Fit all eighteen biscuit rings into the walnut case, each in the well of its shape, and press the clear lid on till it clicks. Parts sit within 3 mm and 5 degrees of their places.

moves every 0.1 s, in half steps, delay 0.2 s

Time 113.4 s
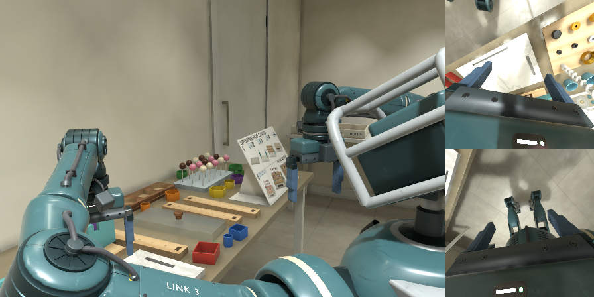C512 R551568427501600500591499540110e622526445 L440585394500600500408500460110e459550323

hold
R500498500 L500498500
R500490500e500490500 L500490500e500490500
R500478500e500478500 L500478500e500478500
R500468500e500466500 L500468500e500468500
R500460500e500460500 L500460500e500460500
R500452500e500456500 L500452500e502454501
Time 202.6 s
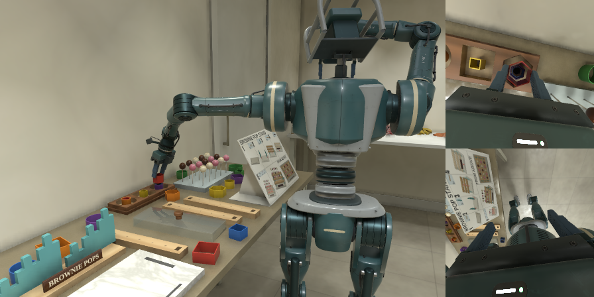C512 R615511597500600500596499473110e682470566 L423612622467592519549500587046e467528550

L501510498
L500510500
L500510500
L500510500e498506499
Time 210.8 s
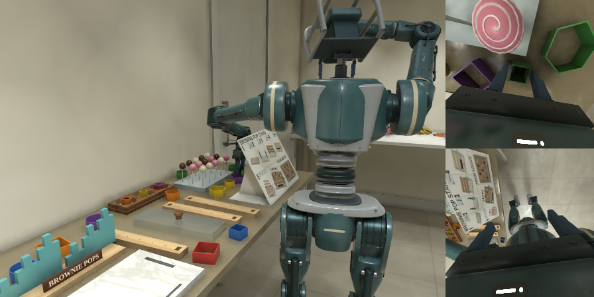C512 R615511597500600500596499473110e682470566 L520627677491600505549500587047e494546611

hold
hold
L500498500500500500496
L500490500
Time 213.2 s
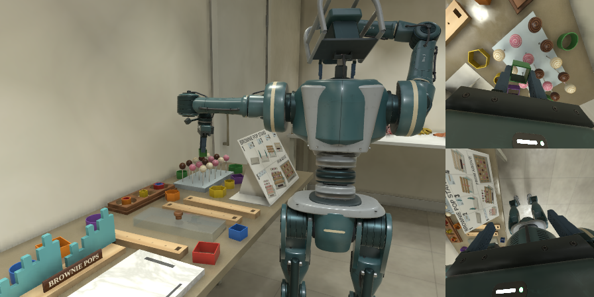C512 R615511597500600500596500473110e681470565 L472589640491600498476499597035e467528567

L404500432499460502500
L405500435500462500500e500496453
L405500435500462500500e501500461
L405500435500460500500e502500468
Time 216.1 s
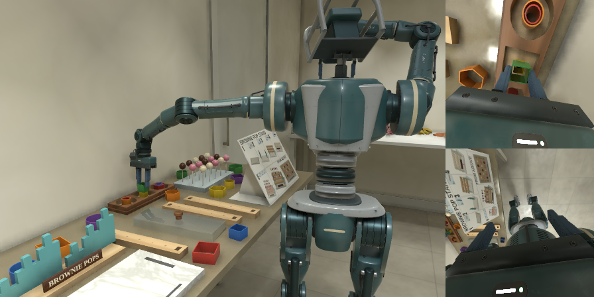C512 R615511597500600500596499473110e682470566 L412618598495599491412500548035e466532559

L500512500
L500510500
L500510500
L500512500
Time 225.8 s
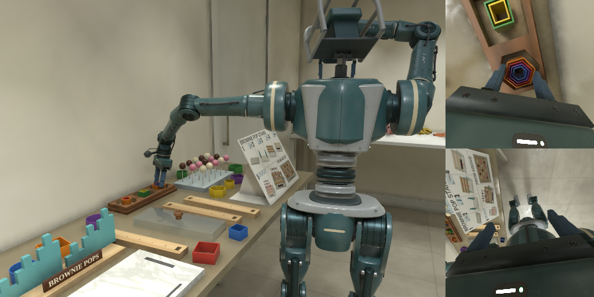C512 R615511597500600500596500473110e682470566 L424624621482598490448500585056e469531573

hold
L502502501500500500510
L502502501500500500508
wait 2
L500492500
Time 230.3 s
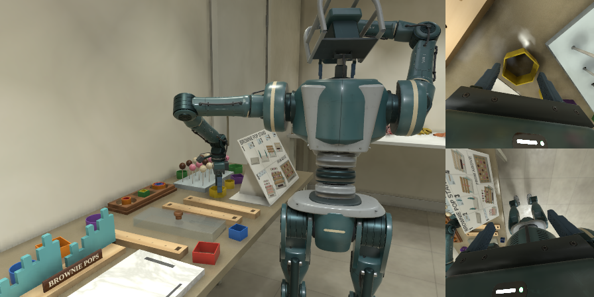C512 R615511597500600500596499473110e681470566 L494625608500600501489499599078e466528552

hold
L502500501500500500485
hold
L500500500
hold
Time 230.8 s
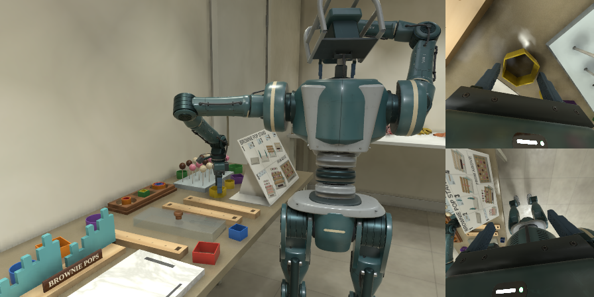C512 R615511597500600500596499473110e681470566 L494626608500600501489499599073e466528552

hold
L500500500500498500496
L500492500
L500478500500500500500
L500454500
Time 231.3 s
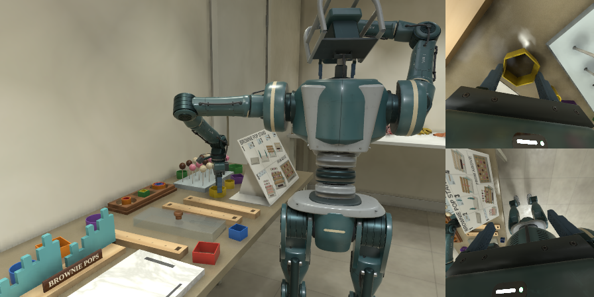C512 R615511597500600500596499473110e681470566 L494626608500600501489499599066e466528552

L497430501e503500455
L495408502
L492396503500498500500
L487392505498496499500
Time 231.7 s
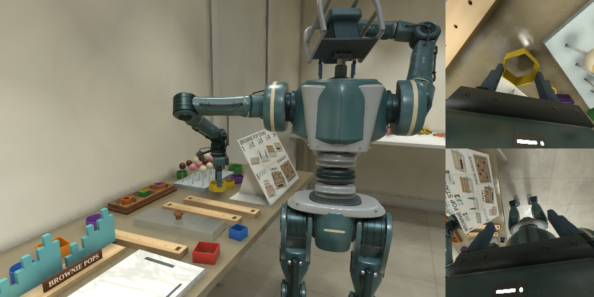C512 R615511597500600500596499473110e681470566 L494617608500600501489499599066e467528547

L480392506498496499500e506502469
L464398510500494500500e506508478
L445412514500488500500
L424436520498484499500
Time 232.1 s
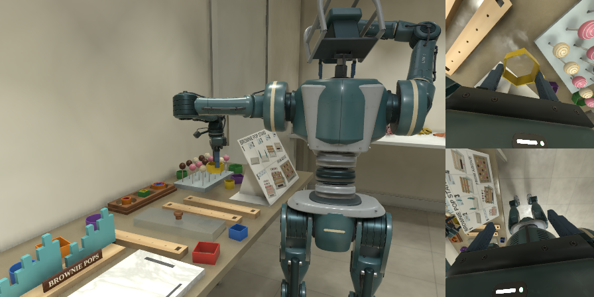C512 R615511597501600500596499473110e682470566 L491595609500600501487499599066e468527538

L404468525498482499500
L394492527500480500500e496500518
L390500528502478501500e495504524
L390502528502478501500e494504531
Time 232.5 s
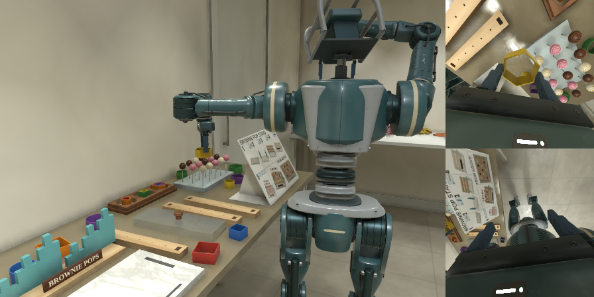C512 R615511597500600500596500473110e681470566 L476581612501600500478500597066e468527538

L390502528501480503500e494502537
L391508528499480502500e495504544
L392518527499480502500e495504553
L404540525501482503500
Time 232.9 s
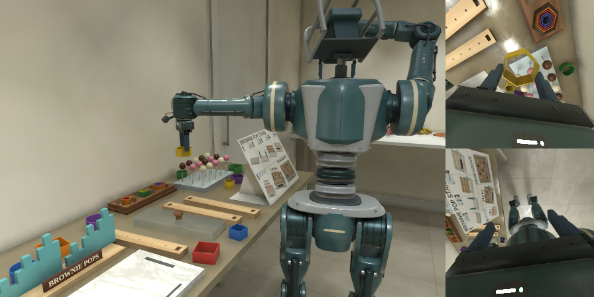C512 R615511597500600500596499473110e682470566 L454581618501600501463499593066e467528544

L422566521501486503500
L443588513501490503500
L455600505501492503500
L465596499
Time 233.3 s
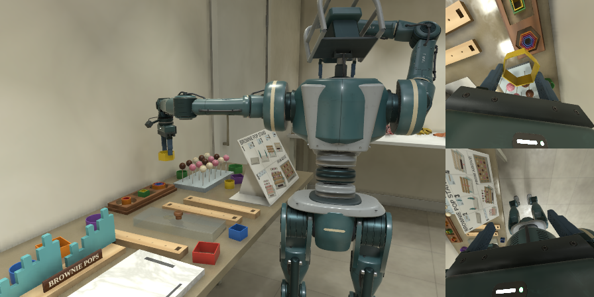C512 R615511597500600500596499473110e682470566 L434589622501600501452500588066e466528555

L473582496
L482562496
L490542498
L496522498e502510510
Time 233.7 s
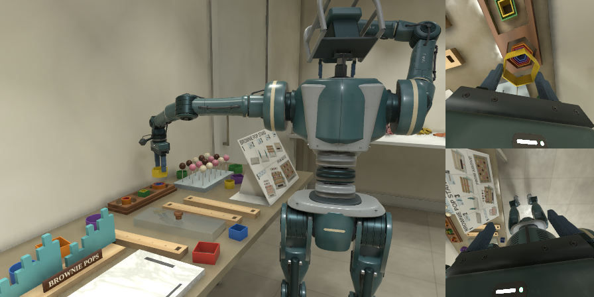C512 R615511597500600500596500473110e682470566 L427608623501600501449499586066e467530563

L498508499
hold
hold
hold
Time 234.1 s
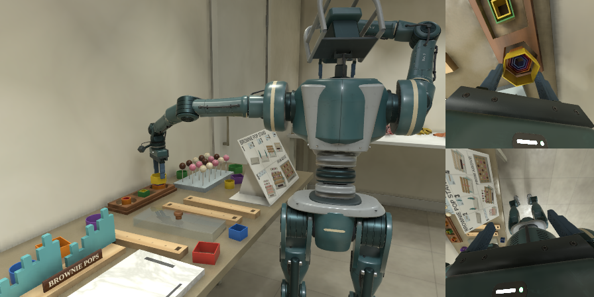C512 R615511597500600500596500473110e682470566 L426614622500600502449499586066e467531566

hold
L501502498
L500504496497500501500
L500508496
L501510498
L500512500
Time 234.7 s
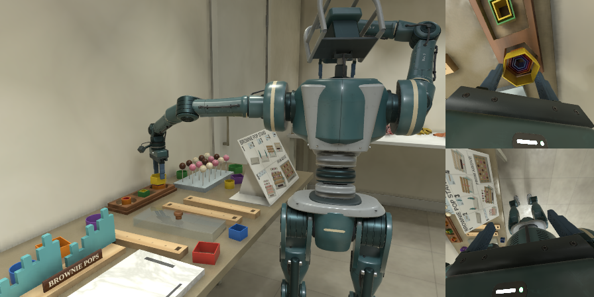C512 R615511597500600500596499473110e682470566 L425614622500600501449499586066e467531566

L500512500
L500510500
L500510500
L500510500
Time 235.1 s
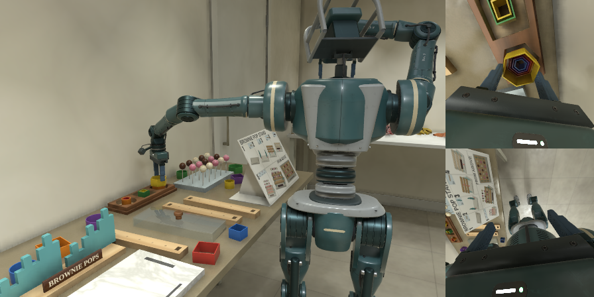C512 R615511597500600500596499473110e682470566 L426617622500600500449500586066e467531567

L500512500
L500512500
L500512500
L500510500
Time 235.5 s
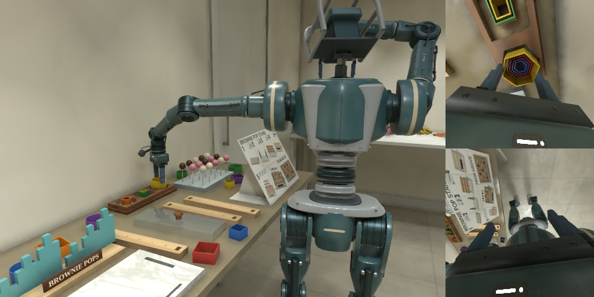C512 R615511597500600500596499473110e682470566 L425619622500600500449500586066e468532568

L500510500
L500510500
L500512500
L500512500
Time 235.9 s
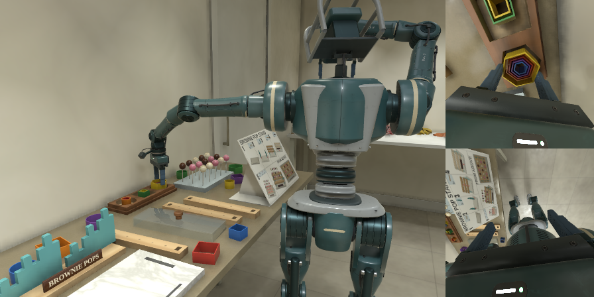C512 R615511597500600500596499473110e682470566 L426621622500600500449500586066e468532570

L500512500
L500510500
L500506500
L500504500
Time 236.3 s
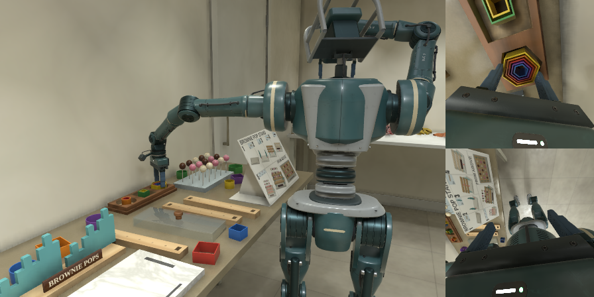C512 R615511597500600500596499473110e682470566 L426624622500600500449500586066e468532572

hold
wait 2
L500502500499500502510
L500502500499500502508
hold
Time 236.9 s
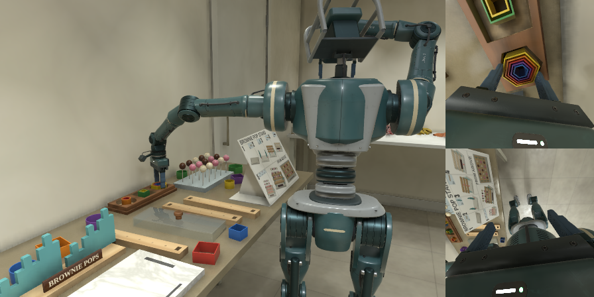C512 R615511597500600500596500473110e682470566 L426624622500600501449499586066e468532572

hold
L500492500
L500478500
L504456502
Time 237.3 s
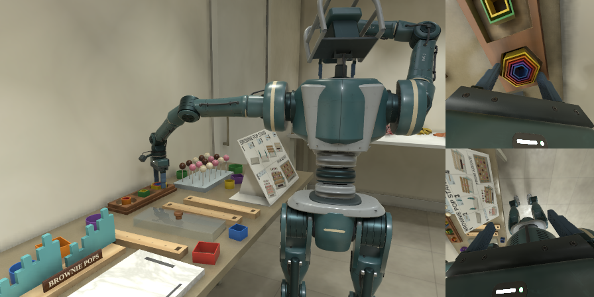C512 R615511597500600500596499473110e682470566 L426625622499600500449499586076e468532572

L506432501
L514412502500500500485
L522402504
L540406508499502502500
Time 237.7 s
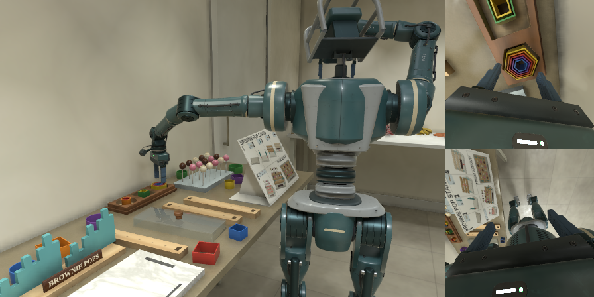C512 R615511597501600500596499473110e682470566 L426616622499600500449499586074e467531566

L563422512496502503500
L585448516496504505500
L600476518495504506500
L607494522495504506500
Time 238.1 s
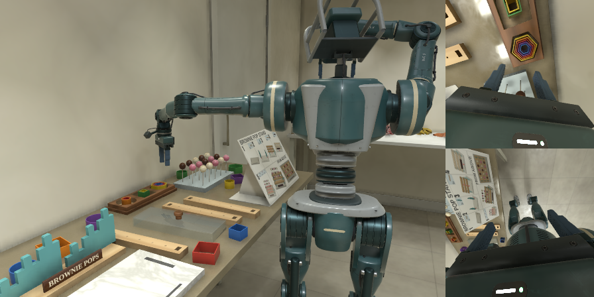C512 R615511597501600500596499473110e682470566 L434597623497600500450499586059e466528557

L609502523495504506500e500502509
L610502521497506505500e500506518
L608500520497506505500e501508527
L608500520495506506500
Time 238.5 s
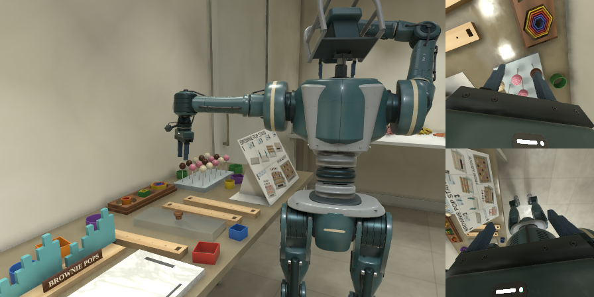C512 R615511597501600500596499473110e682470566 L455594628492600496452500588059e466526556

L607502522495504506500
L608502520497504507500
L608502520497504505500
L605512521497506505500
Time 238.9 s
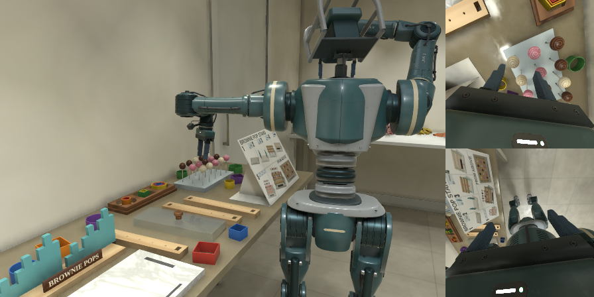C512 R615511597501600500596499473110e682470566 L478594632487599494456500590059e467528564

L600526518497506505500
L579552511497504505500
L545578499
L519590489
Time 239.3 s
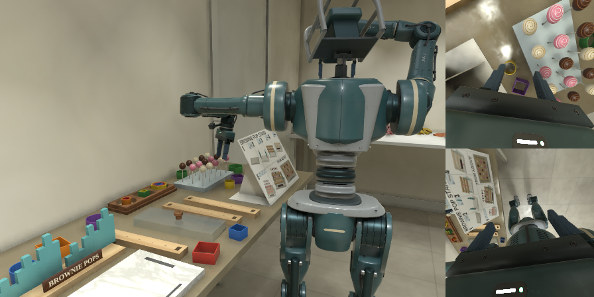C512 R615511597501600500596499473110e682470566 L497596636483598493459499591059e470530578

L509582482
L507562486
L503542493
L501522498
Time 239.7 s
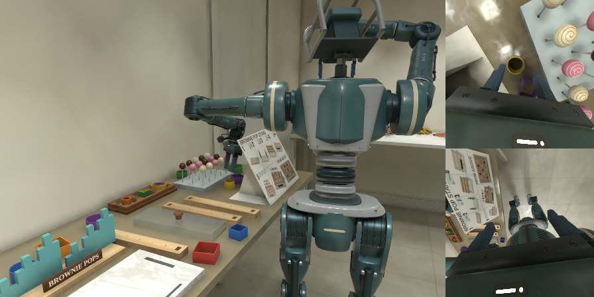C512 R615511597501600500596499473110e682470566 L506613635481598492459500591059e473533585

hold
L498502499
hold
hold
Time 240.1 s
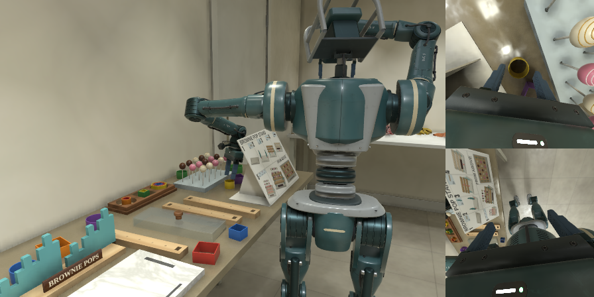C512 R615511597500600500596499473110e682470566 L507619634481598492459500591059e473534586

hold
L501508498
L501518498
L501524498
L503524499
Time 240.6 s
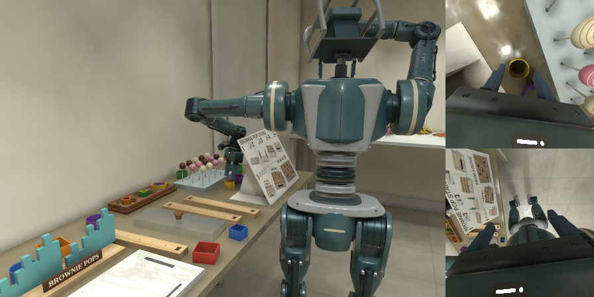C512 R615511597500600500596499473110e682470566 L506620633481598492459500591059e473534586

L501520498
L500514500
hold
hold
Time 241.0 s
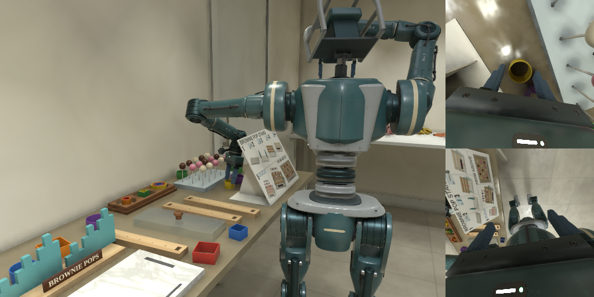C512 R615511597500600500596499473110e682470566 L507625633481598492459500591059e474536588

L500500500500500500485
hold
hold
hold
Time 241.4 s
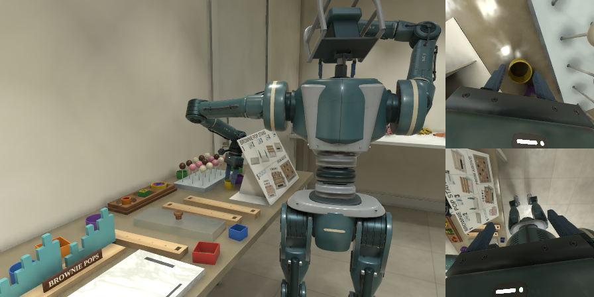C512 R615511597500600500596499473110e682470566 L507625633481598492459500591053e474536588

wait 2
L500496500500500500496
L500484500
L499468502
L497442501
L495420502
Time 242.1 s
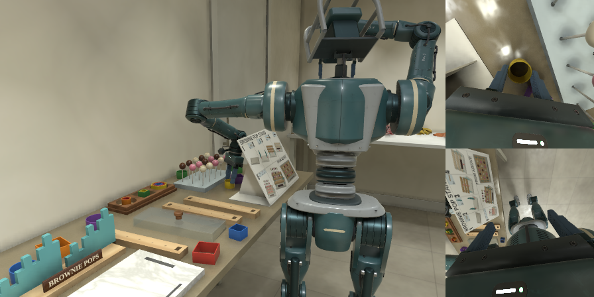C512 R615511597500600500596499473110e682470566 L507625633481598492459500591047e474535588

L488402501498502499500
L479396501
L462398502500502500500
L445408505500504500500
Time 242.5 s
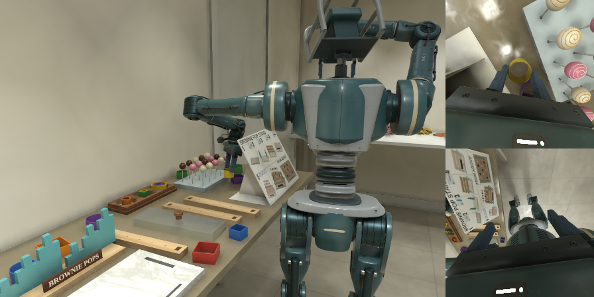C512 R615511597500600500596499473110e682470566 L505609634481598492460500592047e471532582

L421434503500506500500e486490454
L402462500500508500500e485498451
L392484495500508500500
L389494492500510500500
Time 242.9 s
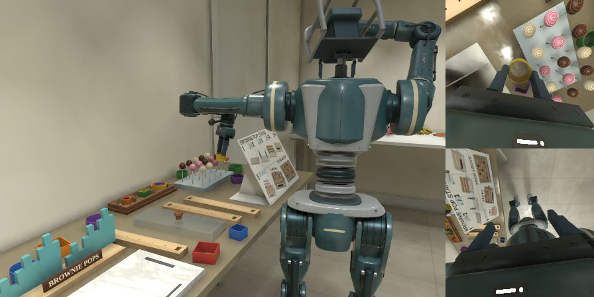C512 R615511597500600500596500473110e682470566 L494590634481598493463500593047e469528573

L389500483499510502500
L390502479499510502500
L391502473500510500500e496496456
L392500467500510500500e498498457
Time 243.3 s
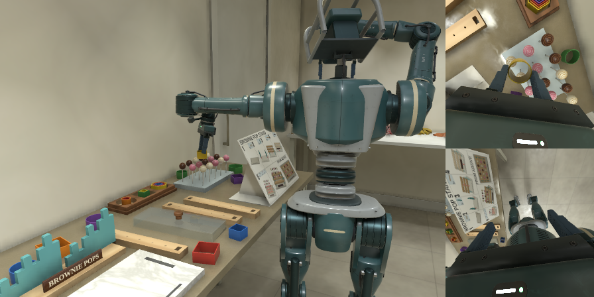C512 R615511597500600500596500473110e681470566 L472588632481598494469500595047e467527563

L395500459502512501500e499498455
L399500452499512502500e501496456
L403500448500510500500e502498459
L406500442500510500500
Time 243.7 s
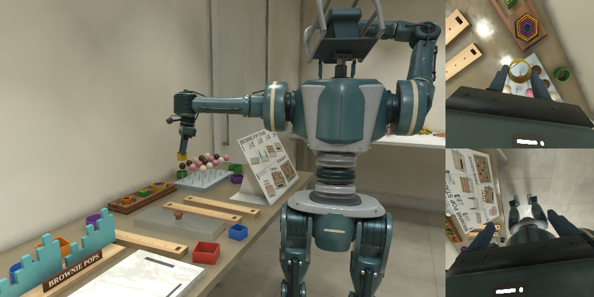C512 R615511597500600500596499473110e682470566 L449588625481598495476500597047e466526554

L409500435500510500500
L413500430499510502500
L418500426502510501500e505500461
L422500421500510500500e508504460
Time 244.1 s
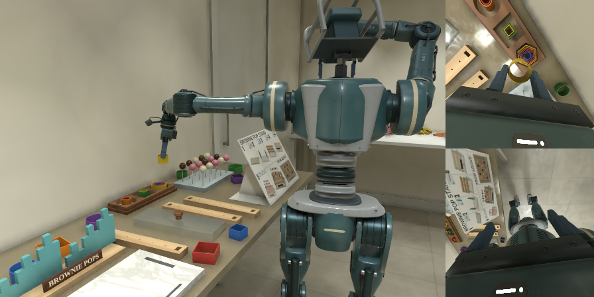C512 R615511597501600500596499473110e682470566 L430588613480598497483500599047e467525546

L427500417500510500500e506510463
L431504417500510500500
L436520415500510500500
L445540419499510502500
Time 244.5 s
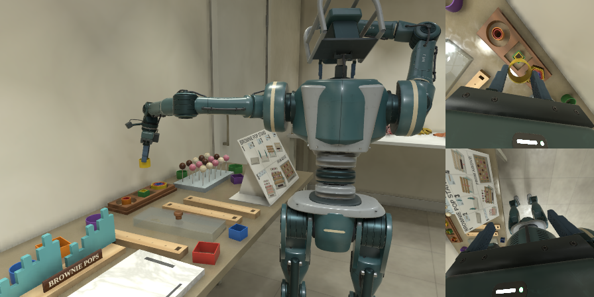C512 R615511597500600500596500473110e682470566 L415588599480598498490500599047e468526538

L458564434
L470582451500504500500e501538498
L482584472500504500500e499542506
L491572487e500534509
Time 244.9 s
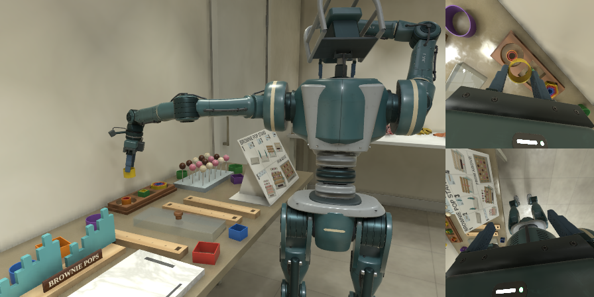C512 R615511597500600500596500473110e682470566 L402596581480598500496499600047e469529533

L498550495e498522510
L501532498e499516506
L502514501
L499504502
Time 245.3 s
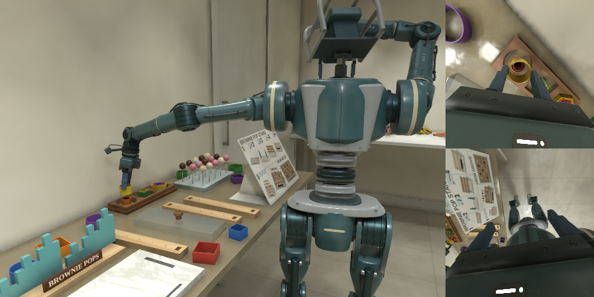C512 R615511597500600500596500473110e682470566 L399610576480598500498499600047e469536535

hold
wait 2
L501502498
L500504496
L498508495501500503500
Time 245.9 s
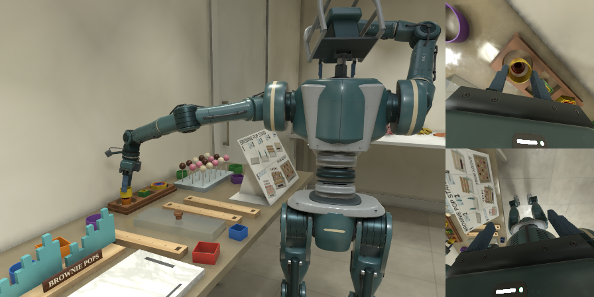C512 R615511597500600500596499473110e682470566 L399613576480598500498499600047e469537535

L497508496
L500510500
L500510500
L500510500
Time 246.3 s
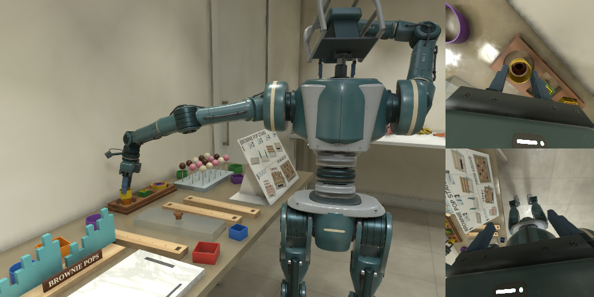C512 R615511597500600500596499473110e682470566 L399614575478598501498499600047e469538535

L500510500
L500510500
L500510500
L500510500
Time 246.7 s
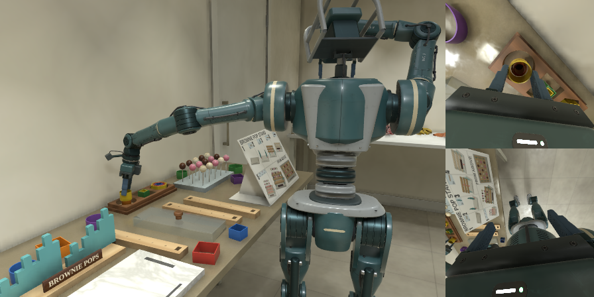C512 R615511597500600500596499473110e682470566 L399616576478598501498499600047e469538535

L500510500
L500510500
L500510500
L500510500
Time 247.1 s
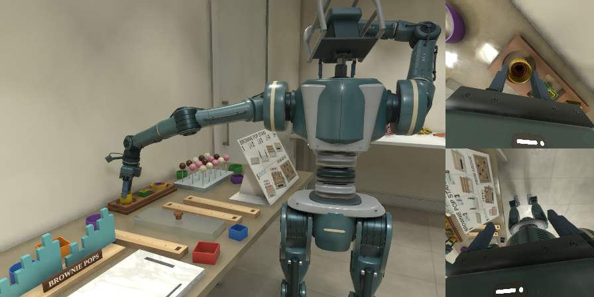C512 R615511597500600500596499473110e682470566 L399619575478598501498499600047e469539536

L500510500
L500510500
L500512500
L500512500
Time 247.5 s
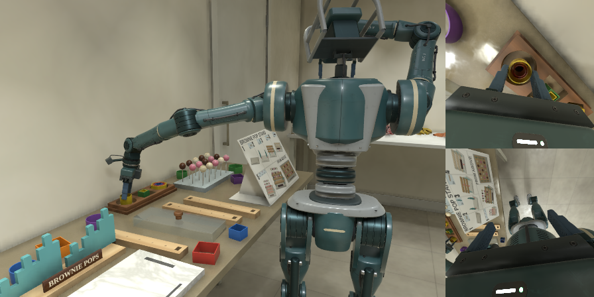C512 R615511597500600500596499473110e682470566 L399621576478598501498499600047e469541537

L500510500
L500508500
L500506500
L500504500
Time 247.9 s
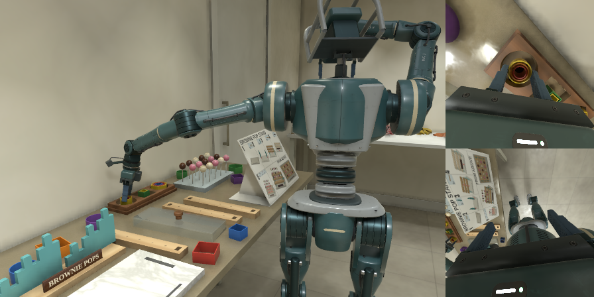C512 R615511597500600500596499473110e682470566 L399623576478598501498499600047e469542537

hold
hold
hold
L500502500500500500510
L500502500500500500508
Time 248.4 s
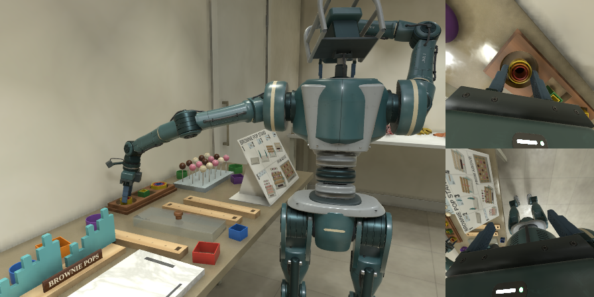C512 R615511597500600500596500473110e682470566 L399624576478598501498499600047e469542538

hold
hold
L500492500
L499478502
L501454503
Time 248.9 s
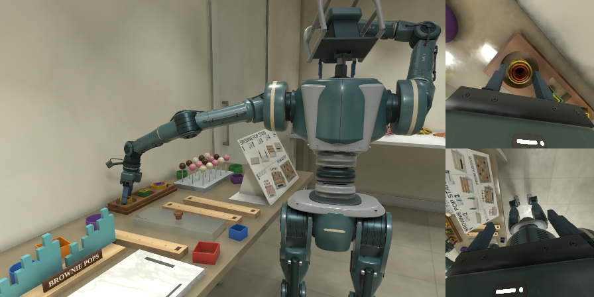C512 R615511597500600500596499473110e682470566 L399624576478598501498499600055e469542538

L505430504e499470479
L508412511500500500533e499462479
L514402522e502454481
L527408541e500456491
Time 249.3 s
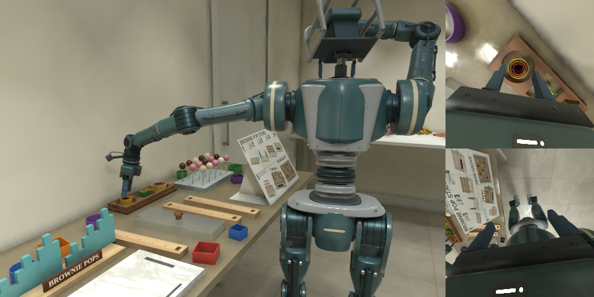C512 R615511597501600500596499473110e682470566 L399615576478598501498499600055e469538535

L543426558499502497500e498468499
L549452565499510497500
L546478557500524496500
L541496544501536494500
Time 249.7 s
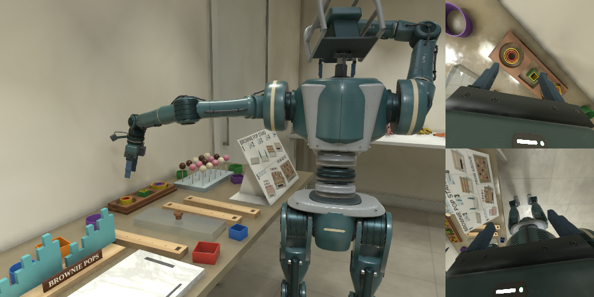C512 R615511597501600500596499473110e682470566 L403598582478598501498499600083e470529532

L538502536499540493500
L538500531498540495500
L540500532498538495500
L540500528499538493500e500510500
